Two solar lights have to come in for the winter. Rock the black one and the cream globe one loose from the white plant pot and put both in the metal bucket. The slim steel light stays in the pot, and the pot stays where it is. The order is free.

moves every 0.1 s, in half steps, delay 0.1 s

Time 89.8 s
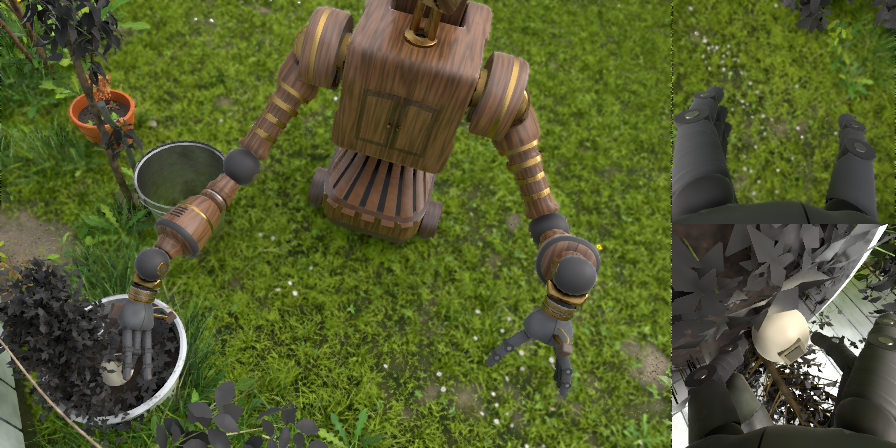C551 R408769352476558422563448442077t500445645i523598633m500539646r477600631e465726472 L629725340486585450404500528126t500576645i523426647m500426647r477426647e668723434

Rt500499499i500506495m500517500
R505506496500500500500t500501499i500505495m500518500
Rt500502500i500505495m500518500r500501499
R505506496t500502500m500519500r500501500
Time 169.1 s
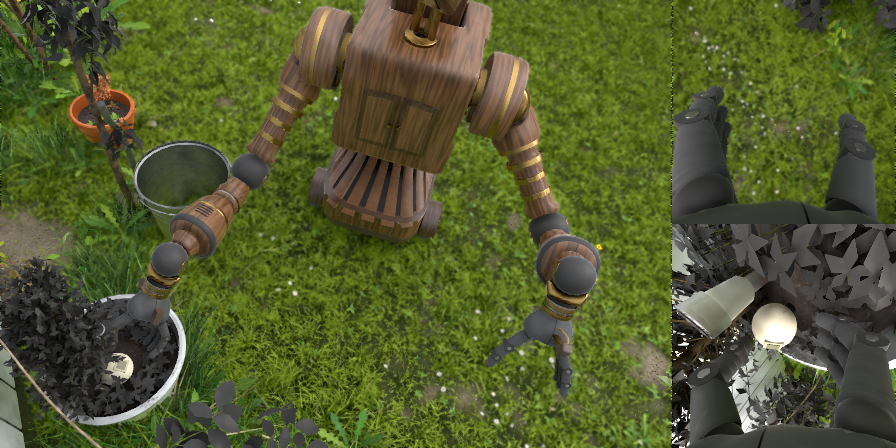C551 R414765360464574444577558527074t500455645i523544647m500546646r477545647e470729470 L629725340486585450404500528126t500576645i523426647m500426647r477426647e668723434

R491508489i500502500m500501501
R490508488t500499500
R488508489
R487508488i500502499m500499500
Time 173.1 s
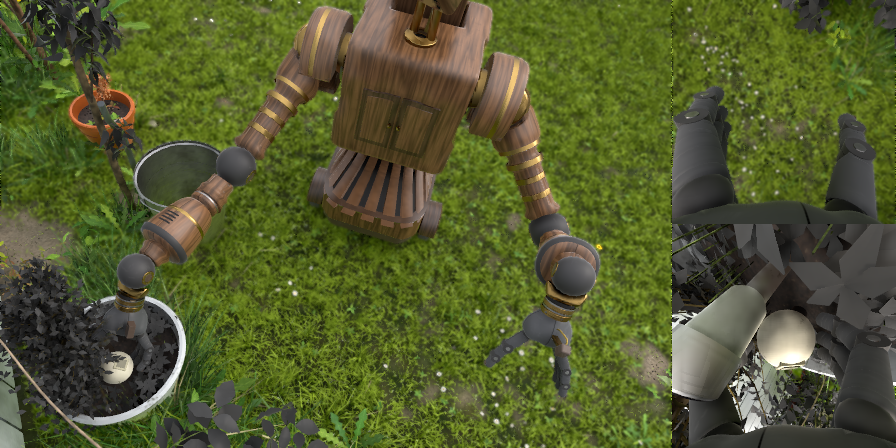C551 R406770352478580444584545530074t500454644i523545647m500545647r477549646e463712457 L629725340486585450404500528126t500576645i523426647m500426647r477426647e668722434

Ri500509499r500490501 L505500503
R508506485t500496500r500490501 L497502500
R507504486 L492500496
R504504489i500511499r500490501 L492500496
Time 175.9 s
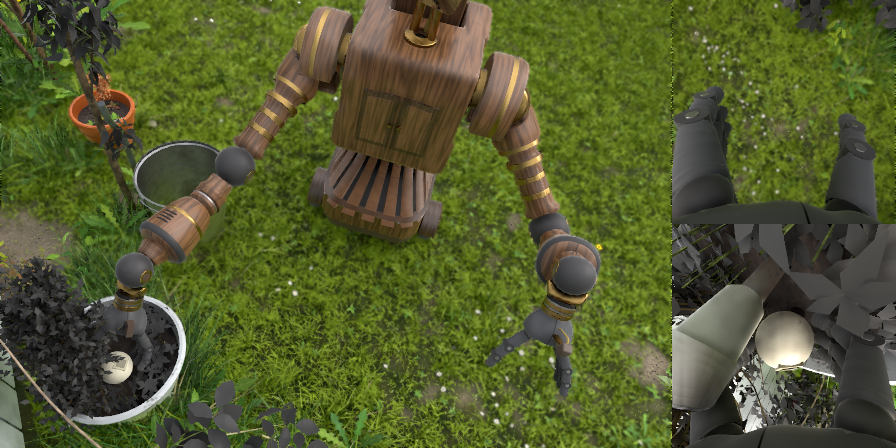C551 R406770353480579443585543530070t500456645i523539647m500544647r477550646e463712458 L629725340486585450404500528126t500576645i523426647m500426647r477426647e668723434

hold
hold
hold
hold
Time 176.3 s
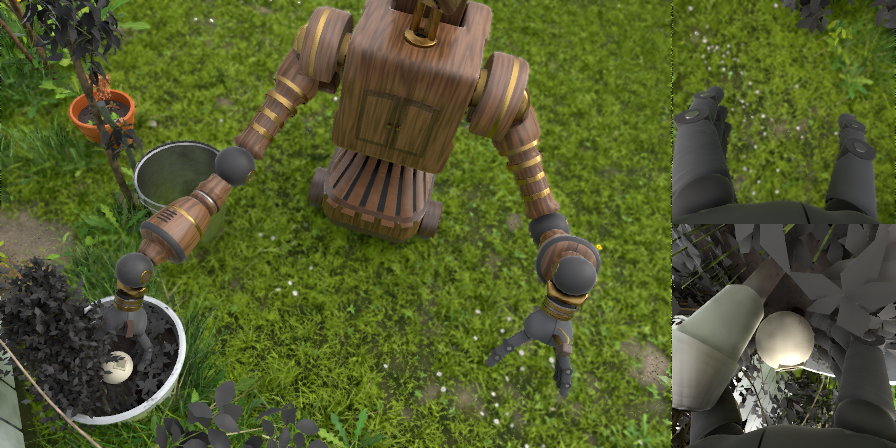C551 R406770353480579443585543530068t500457645i523539647m500543647r477549646e463712458 L629725340486585450404500528126t500576645i523426647m500426647r477426647e668723434

R499498498
R500494500
R500492500
R499490498t500505499i500498499m500496499r500492500
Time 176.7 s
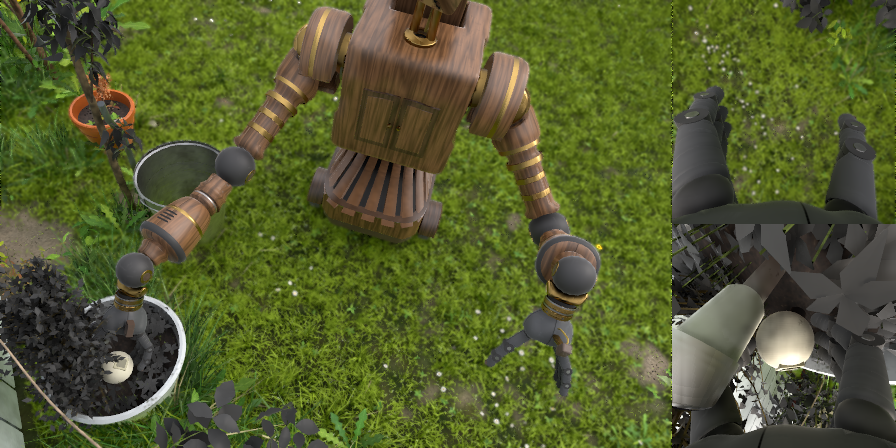C551 R406770353480579443585543530068t500458645i523539647m500543647r477548646e463713459 L629725340486585450404500528126t500576645i523426647m500426647r477426647e668723434

R499490498
R499490498
R500492500t500505500i500498500m500495500r500492500
hold
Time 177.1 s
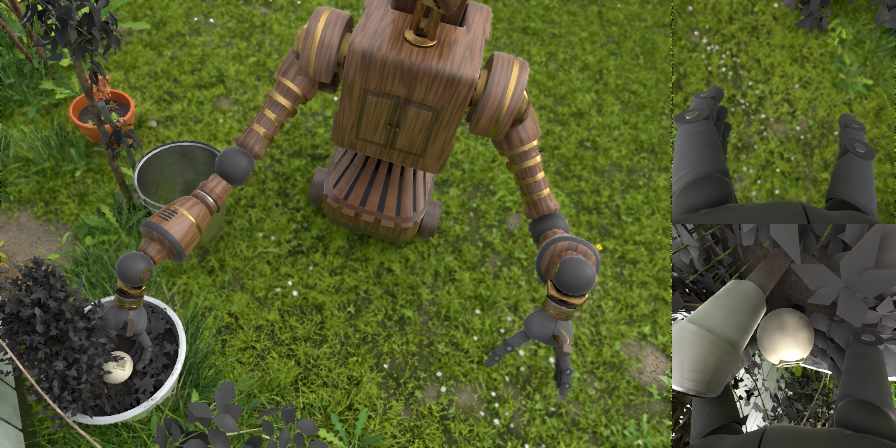C551 R406769353480579443585543530063t500461644i523536646m500542646r477545646e463713459 L629725340486585450404500528126t500576645i523426647m500426647r477426647e668723434

hold
hold
Ri500499500r500496500
Rt500501500i500499500m500498500r500499500
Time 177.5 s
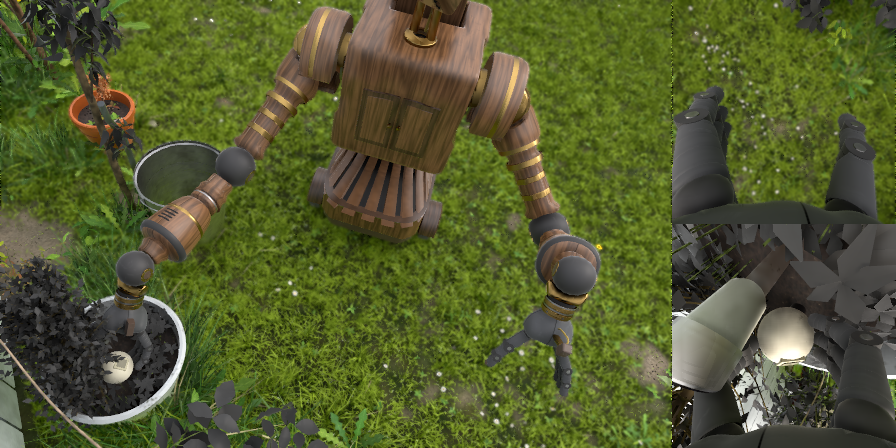C551 R406769353480579443585543530062t500462645i523535646m500541646r477544646e463713459 L629725340486585450404500528126t500576645i523426647m500426647r477426647e668723434

Rt500499500i500501500m500501500r500501500
Rt500497500i500503500m500502500r500503500
Rt500496500i500504500m500504500r500504500
R497496500500498503500t500496500i500504500
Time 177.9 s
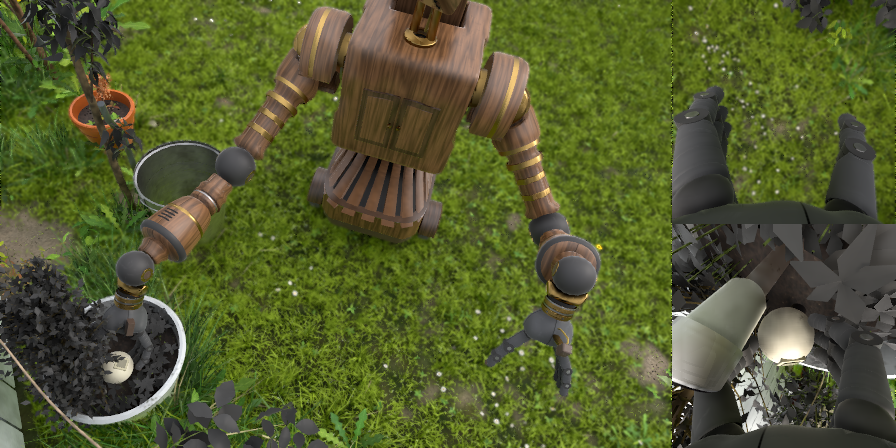C551 R406769353480579443585543530065t500461645i523537646m500544647r477546646e463713459 L629725340486585450404500528126t500576645i523426647m500426647r477426647e668723434

Rt500495500i500504500r500502500
Rr500501500
R500500500t500496500r500501500
Rt500496500i500502500
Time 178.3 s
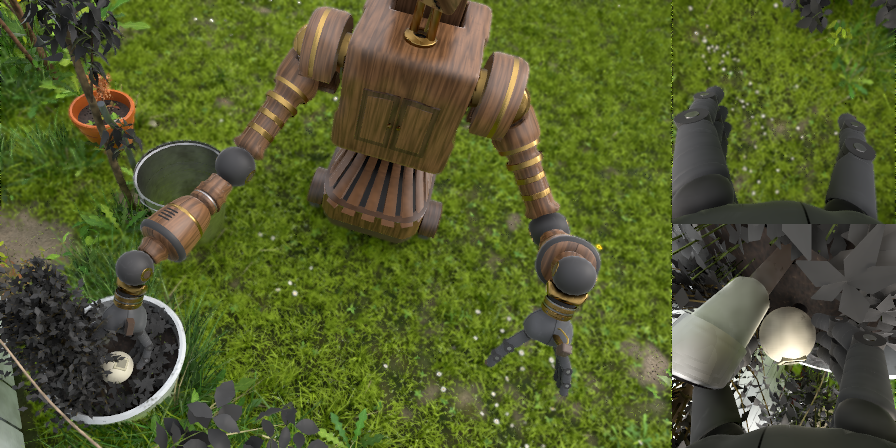C551 R406768353479579442585544530070t500458645i523539646m500546647r477549646e463713459 L629725340486585450404500528126t500576645i523426647m500426647r477426647e668723434

R500500500500498500500
Rm500498500
hold
R498500501
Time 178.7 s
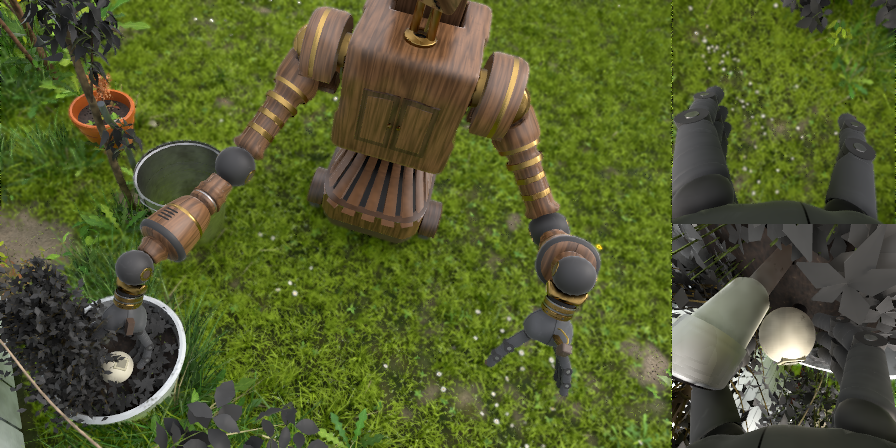C551 R406768353480579442584544531071t500457645i523540646m500545647r477549646e463713459 L629725340486585450404500528126t500576645i523426647m500426647r477426647e668723434

Rr500499501
R500500500498498501500m500499500
R500500500
Rr500498500
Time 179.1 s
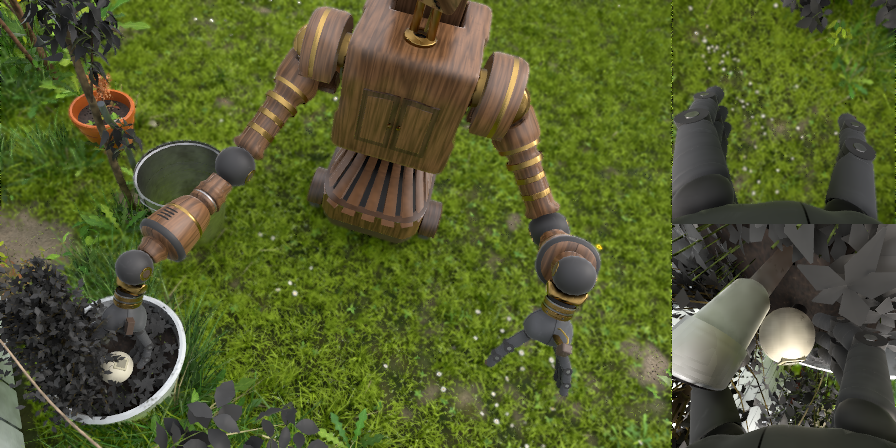C551 R406768353480579442584544531070t500456645i523540646m500544647r477550647e463714460 L629725340486585450404500528126t500576645i523426647m500426647r477426647e668723434

Rt500499500
R500500500
hold
R500500500501498502500i500500499r500498500
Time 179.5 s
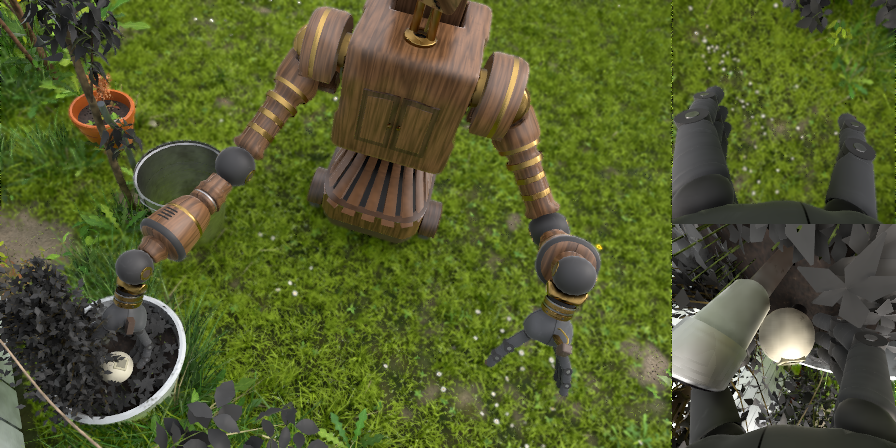C551 R406769353480579442584544531070t500456645i523540646m500544647r477549647e463714460 L629725340486585450404500528126t500576645i523426647m500426647r477426647e668723434

hold
Rt500500501
Rt500501500
R500500500498498501500
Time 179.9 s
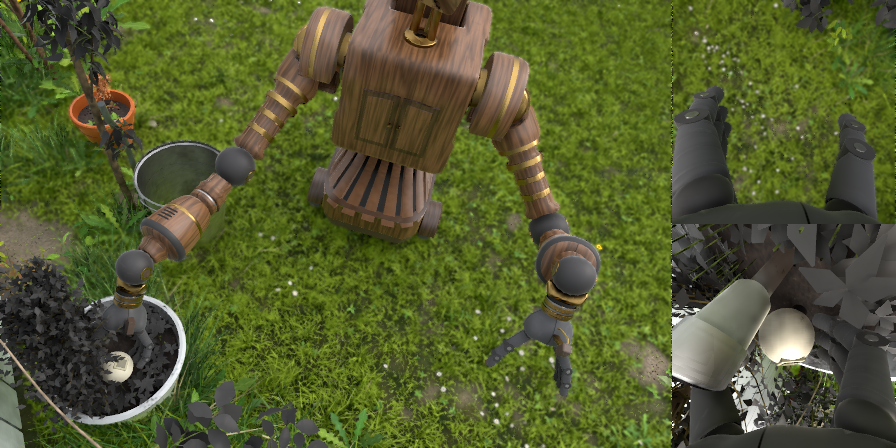C551 R406769353480579442583545532070t500456645i523540646m500544647r477549646e463714460 L629725340486585450404500528126t500576645i523426647m500426647r477426647e668723434

R500502503498490504500i500500501
R500502506500484506500
R498502507498482507500t500501500
R500502506498482507500
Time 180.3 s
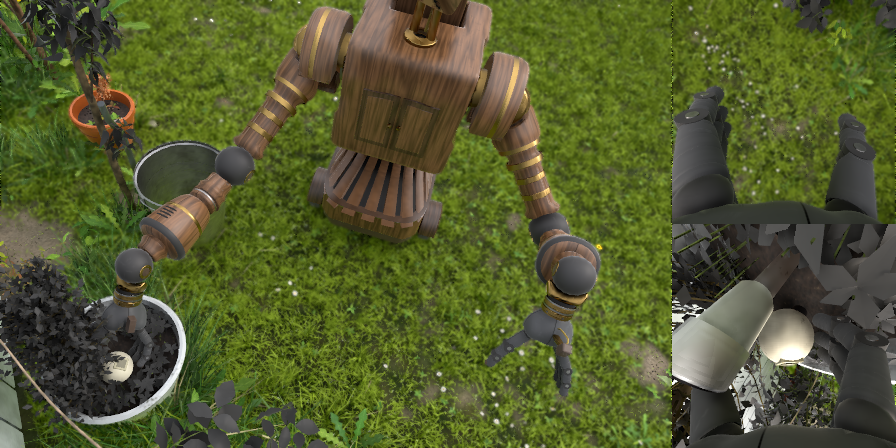C551 R406769354483578439578548539069t500457645i523540646m500543647r477548647e462715462 L629725340486585450404500528126t500576645i523426647m500426647r477426647e668723434

R501502504501488504500
R501500502501494502500t500501500r500498500
Rr500497500
Ri500501500r500496500
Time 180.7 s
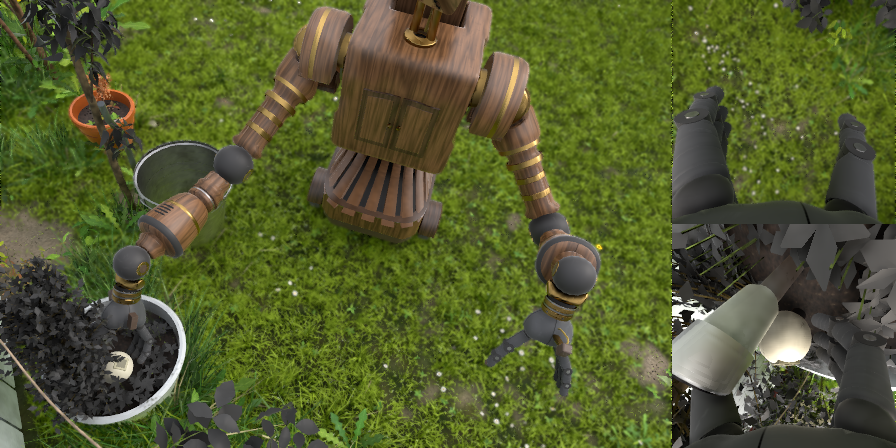C551 R406769355484577439575550544068t500457645i523539646m500542647r477547647e461715462 L629725340486585450404500528126t500576645i523426647m500426647r477426647e668723434

Ri500502500
R500502497
R499506496m500502500
R499508496498500501500i500502500m500502499
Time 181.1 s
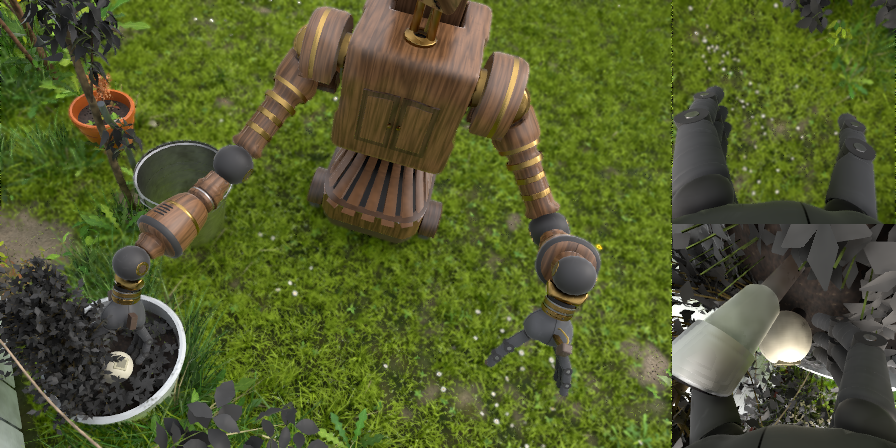C551 R406769354484577439575550543068t500457645i523540646m500542647r477544647e461714462 L629725340486585450404500528126t500576645i523426647m500426647r477426647e668723434

R500508497
R500510497
R499510496501498502500m500502500
R500512494
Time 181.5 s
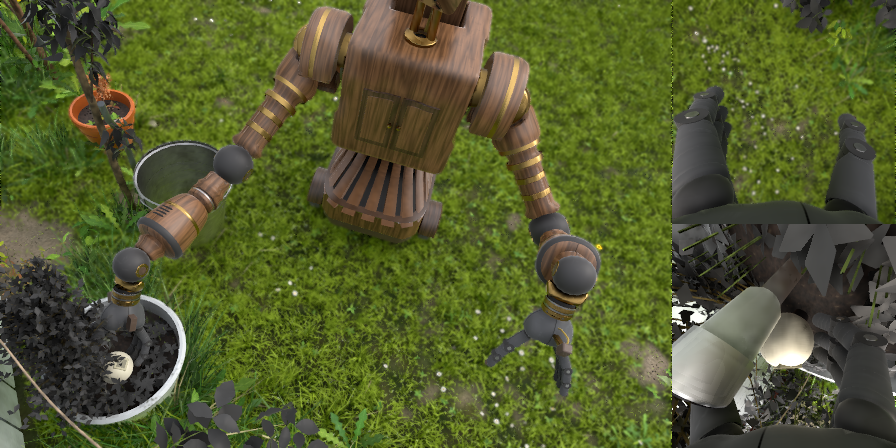C551 R405770354483577438575551543068t500457645i523540646m500543646r477544647e461713461 L629725340486585450404500528126t500576645i523426647m500426647r477426647e668723434

R500510494498500501500
Rt500499500m500502500
Rt500498500
Rm500503500
